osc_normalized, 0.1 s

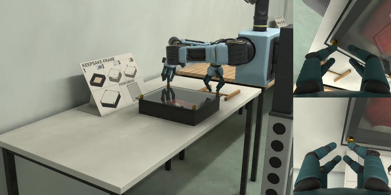R 602 -96 924, 20 4 -98, -17 99 0, 24, tips 19 -20 131, 19 20 132, -19 10 131, -19 -10 131. L 296 -76 924, 11 -17 -98, 82 57 -1, 22, tips 19 20 131, 19 -19 132, -19 -26 131, -19 26 131. Base. Camera -462 1672 1446, 54 -79 -30, -82 -57 0

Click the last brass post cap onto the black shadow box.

[-0.002, 0.030, 0.005, 0.000, 0.000, 0.000, 0.45, 0.000, 0.000, 0.000, 0.000, 0.000, 0.000, 0.000, 0.000, 0.000, 0.000, 0.000, 0.000, -0.027, -0.014, 0.008, 0.000, 0.000, 0.000, 0.65, 0.000, 0.000, 0.000, 0.000, -0.010, 0.006, 0.000, 0.000, 0.000, 0.000, 0.000, 0.000, 0.000, 0.000, 0.000]
